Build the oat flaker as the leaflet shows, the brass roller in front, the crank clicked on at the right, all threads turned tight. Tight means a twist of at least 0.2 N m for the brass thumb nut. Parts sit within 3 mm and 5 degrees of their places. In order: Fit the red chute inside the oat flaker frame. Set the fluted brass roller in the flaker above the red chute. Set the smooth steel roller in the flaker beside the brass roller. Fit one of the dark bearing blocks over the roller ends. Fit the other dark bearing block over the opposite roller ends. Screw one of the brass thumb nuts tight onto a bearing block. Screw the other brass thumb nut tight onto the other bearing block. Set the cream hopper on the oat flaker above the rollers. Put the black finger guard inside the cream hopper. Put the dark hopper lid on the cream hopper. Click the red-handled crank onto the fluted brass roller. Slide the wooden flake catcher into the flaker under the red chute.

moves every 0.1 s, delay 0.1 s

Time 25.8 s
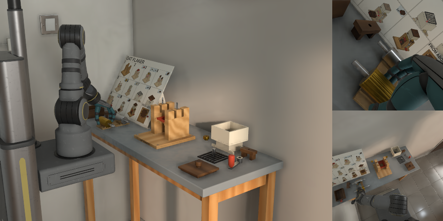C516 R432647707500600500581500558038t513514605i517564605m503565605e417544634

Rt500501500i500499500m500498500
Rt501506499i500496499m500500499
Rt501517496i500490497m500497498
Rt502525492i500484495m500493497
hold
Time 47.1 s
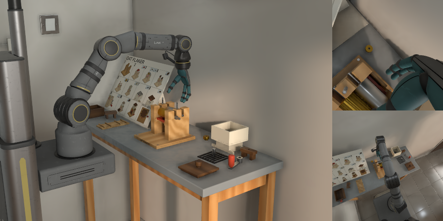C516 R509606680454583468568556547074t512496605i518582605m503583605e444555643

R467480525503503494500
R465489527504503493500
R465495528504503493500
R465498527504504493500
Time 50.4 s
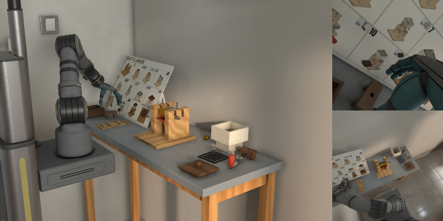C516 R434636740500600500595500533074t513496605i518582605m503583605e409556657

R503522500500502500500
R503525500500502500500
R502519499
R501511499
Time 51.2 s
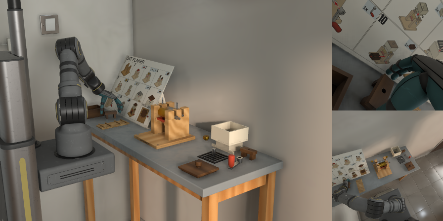C516 R434645740500600500595500531073t513496605i518582605m503582605e408559661

Rt500511500i500488500m500488500
Rt500511500i500488500m500488500
Rt500509500i500495500m500495500
Rt500501500i500499500m501500500
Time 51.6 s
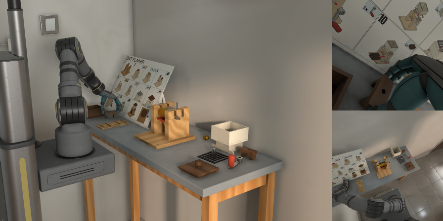C516 R434645740500600500595500531055t513504605i518572605m503572605e408559661

Rt500507500i500496500m500499500
Rt501512500i499492500m500496500
Rt501515499i499491499m500495499
Ri500490499m500495499
Rm500495499
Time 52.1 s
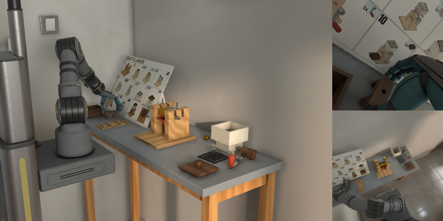C516 R434645740500600500595500531053t513505605i518571605m503572605e408559661

hold
hold
R504491497
R507482494500499500500
R514469487500498500500
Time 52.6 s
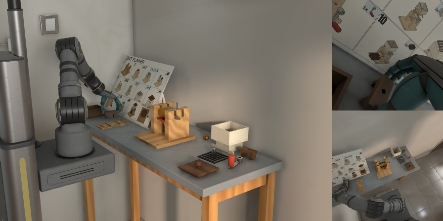C516 R435643739500600500595500531053t513505605i518571605m503572605e408558659

R521461481500497500500
R528455474500497500500
R533453470499496500500
R534452468499496500500
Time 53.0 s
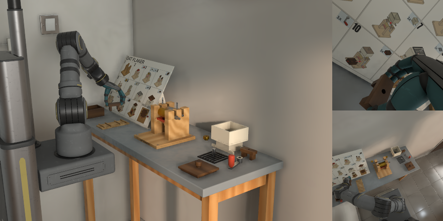C516 R443629732500600500594500534053t513505605i518571605m503572605e413549647

R535452467499495500500
R535453467499495500500
R535453467499495500500
R535456467499496500500
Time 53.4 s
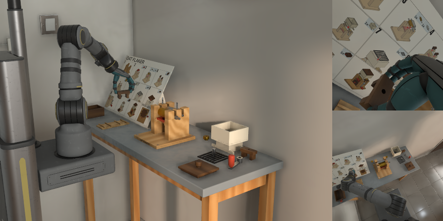C516 R455611720500600499592500540053t513505605i518571605m503571605e418544631

R535460467500496500500
R536470467500496500500
R535480468499495500500
R535490468499495500500
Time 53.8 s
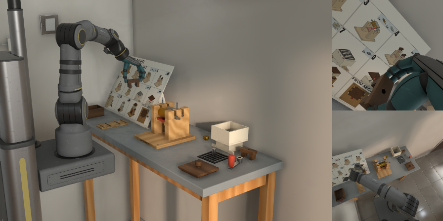C516 R468598708500600499589500545053t513505605i518571605m503571605e419542620

R535496468499495500500
R535499467500496500500
R535500467500496499500
R535502468500496499500
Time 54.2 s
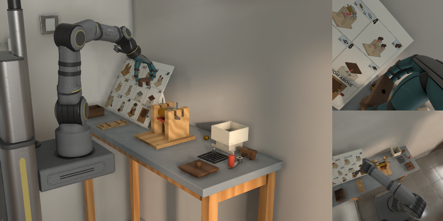C516 R481596696500600499586501551053t513505605i518571605m503571605e420542613

R535506468499496500500e505502489
R532517471499496500500e506502493
R528526474499496500500e505501498
R520528481
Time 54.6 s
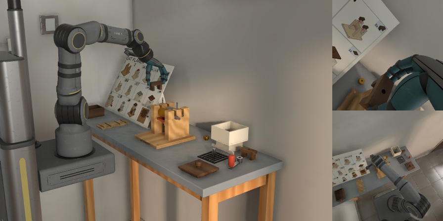C516 R493600685501600498583501555053t513505605i518571605m503571605e422543611

R512522488
R506513495
hold
hold
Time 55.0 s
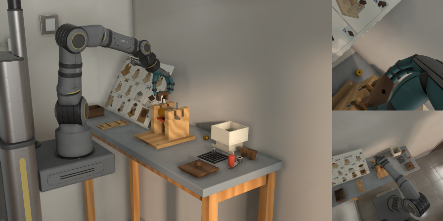C516 R497608681501600498582501557053t513505605i518571605m503571605e422543612

hold
R501499500501499500500
hold
R501501500
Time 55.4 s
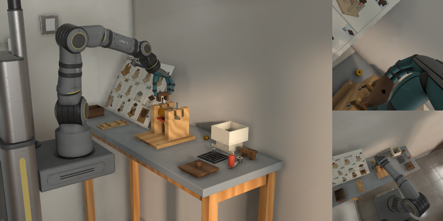C516 R497607681501600498582500557053t513505605i518571605m503571605e422543612

R501504499
R501507499
R501508499
R501508500
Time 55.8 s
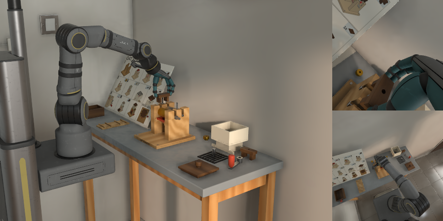C516 R497610681501600498582500557053t513505605i518571605m503571605e422543612

R501506500501500500500
R501504500
hold
hold
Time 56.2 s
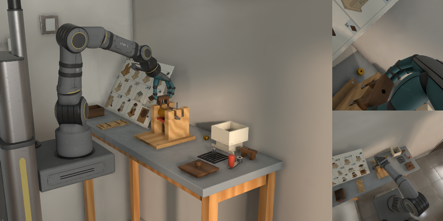C516 R498611681501600499582500557053t513505605i518571605m503571605e422543613

R500500500
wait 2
R501501500
R501503500
R501507500
R500510500
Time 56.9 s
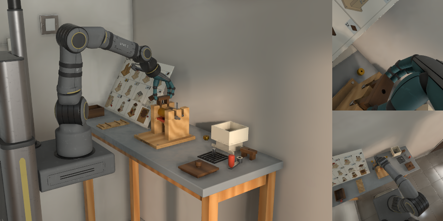C516 R498612681501600499582500557053t513505605i518571605m503571605e422543613

R500510500
R500509500
R501507500
R501505500
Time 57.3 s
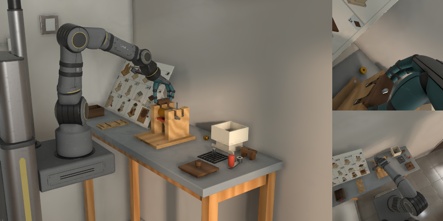C516 R497616681501600499582500557053t513505605i518571605m503571605e422543615

hold
hold
R500500500
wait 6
R501501500
hold
hold
Rt500511500i499493500m500497500
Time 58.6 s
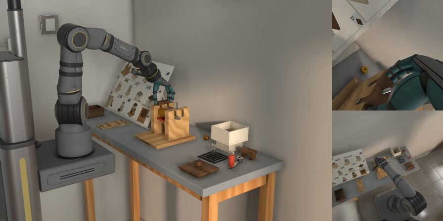C516 R497617681501600499582500557056t513503604i518572605m503572605e422543615

Rt500504500i500498500m500499500
Rt500499500i500501500m500501500
Rt500499500i500501500m500501500
Rt500498500i500502500m500502500
Rt500498500i500502500m500503500
Rt500495500i500507500m500507500
Rm500509500
Rt500498500m500509500
hold
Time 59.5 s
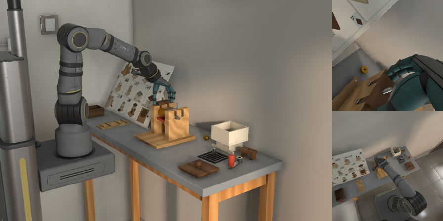C516 R497617681501600499582499557068t513498604i518579605m503580605e422543615

R500500500m500504500
hold
Rm500501500
Rm500499500
Rm500499501
Rm500498501
R501498500t500503500i500496500m500497500
R501487500t500509500i500491500m500491500
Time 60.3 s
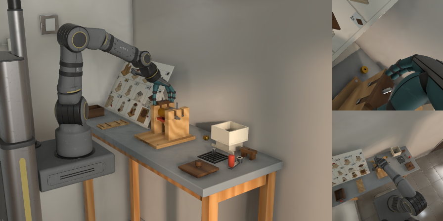C516 R497617681501600499582499557069t513499604i518579605m503583605e422543615

R503474499t500512500i500488500m500488500
R508462494499500500500t500510500i500494500m500488500
R514460488t500504500i500495500m500495500
R522469480498499499500t500499500i500499500
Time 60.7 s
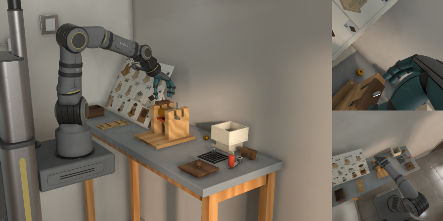C516 R499607680501600499582500557046t513510605i518569605m503570605e422543611

R529483474497498498500t500504500i500495500m500499500
R534494471496498497500t500501500i500499500m500497500
R536499470496499497500t500503500i500498500m500498500
R536500469497499497500t499500500i500501500m500498500
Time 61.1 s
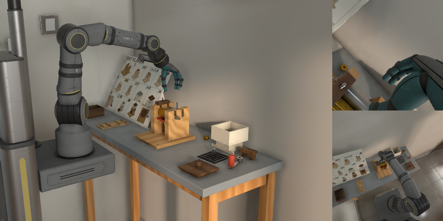C516 R509601671503600495581500559042t513512605i518565605m503568605e423543614

R536500469497499497500t499500500
R537499469497498497500t500499500
R537499469496498497500t501500500
R537500469497498497500
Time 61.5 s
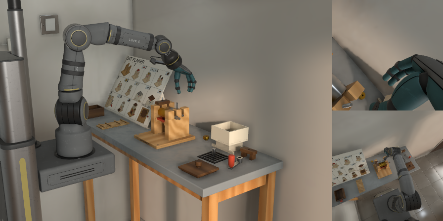C516 R522601659507599491580500560042t512512605i518566605m503567605e426544627

R536501469497498497500
R536501469497498497500
R536501469497499497500e530514517
R536501469497499497500
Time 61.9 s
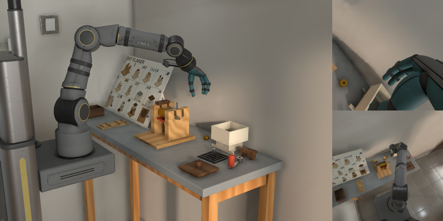C516 R536601648510599488578500562042t513512605i518566605m503567605e436548636

R536500469497499497500
R535500469497498497500
R535501468497498497500
R535504469497498497500
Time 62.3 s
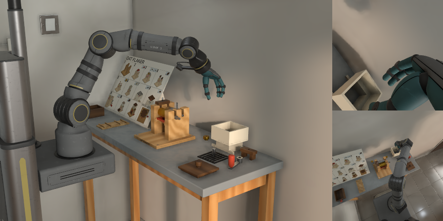C516 R549601636514598484577500564042t513512605i518566605m503567605e449554636

R536509469496499497500
R536519469496499497500
R535529469497499497500
R533538470498498497500
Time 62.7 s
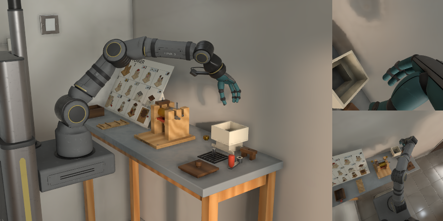C516 R562605624517596480576501565042t513512605i518566605m503567605e462563632

R530544474498498497500
R522547480498499497500e522526492
R514547488
R507544494499500499500
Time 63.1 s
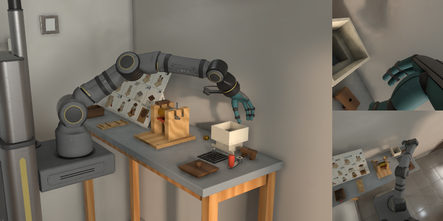C516 R572621615520595478575500567042t513512605i518566605m503567605e471573628

R503540498
R501531500
R500521500
R499510500
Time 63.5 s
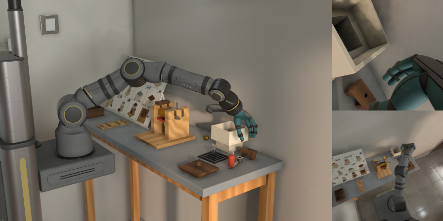C516 R574635614520595477575500567042t513512605i518566605m503567605e473577628

hold
R500500501
hold
hold
R502511498
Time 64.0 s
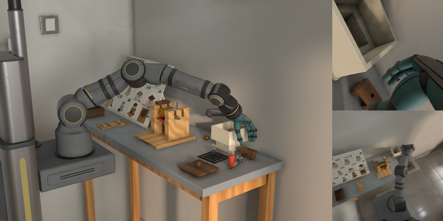C516 R574637614520595477575500567042t513512605i518566605m503567605e473577628

R504521496
R505523496
R504517496
R502510498
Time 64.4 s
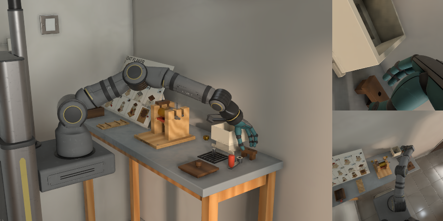C516 R575643613520595477575500567042t513512605i518566605m503567605e475581626

hold
hold
Rt500503500i500497500m500497500
Rt500508500i500492500m500491500
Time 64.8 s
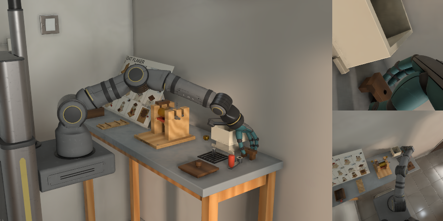C516 R575645613520595477575500567042t513512605i518566605m503566605e476581626

Rt500512500i500488500m500488500
Rt500512500i500488500m500488500
Rt500510500i500495500m500494500
Rt500502499i500499499m500499499
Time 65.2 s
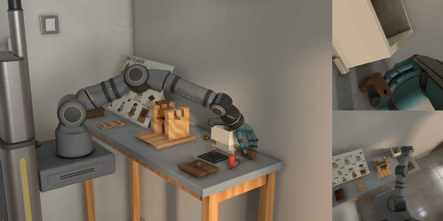C516 R575645613520595477575500567022t513521605i518556606m503556606e476581626

Rt500508497i499496498m500498498
Rt501512496i499492498m500496498
Rt501514496i499491498m500495498
Rm500494498
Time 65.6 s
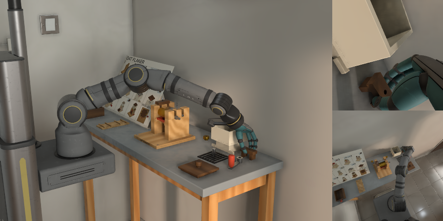C516 R575645613520595477575500567021t513522604i518556605m503556605e476581626

Ri500491497
hold
hold
R500490500500499500500
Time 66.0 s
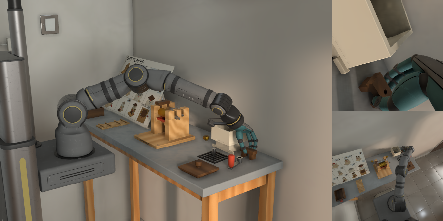C516 R575645613520595477575500567021t513522604i518555605m503555605e476581626

R500479500500497500500
R500465499500493500500
R499456499500489500500
R498451500500485500500
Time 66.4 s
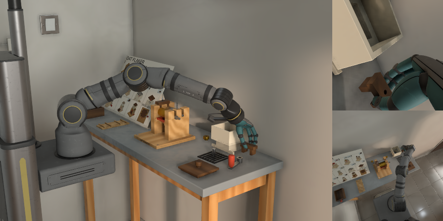C516 R575637613522595478571500571021t513522604i518555605m503555605e475579624

R496449502500483500500
R490449507500482501500
R482449512500482501500
R474448519500482501500
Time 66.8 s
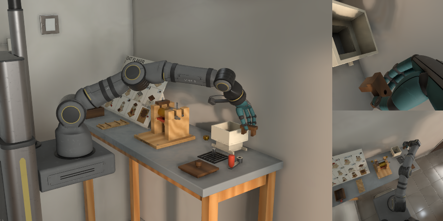C516 R573618614525595483554501584021t513522604i518555605m503555605e474576618

R468450523500483500500e483473509
R465457526500482501500e480473512
R463467527501482501500e478473513
R463479526500482501500
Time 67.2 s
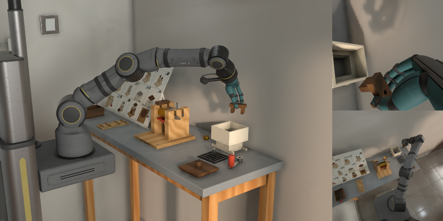C516 R562601623528595489534501594021t513522604i518555605m503555605e467566622

R464490526500482501500
R464497527500482501500
R464500527500482501500
R464500526500482501500
